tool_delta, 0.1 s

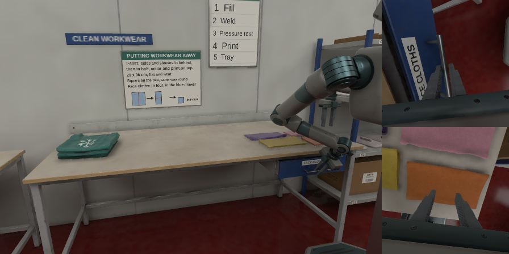R 886 373 1483, 0 100 0, 98 0 21, 50. L 751 616 1291, -12 83 55, 17 56 -81, 18. Base. Camera 1285, 0 24 97, 100 2 0

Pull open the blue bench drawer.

R500500500 L500500500500500500490 B500500500
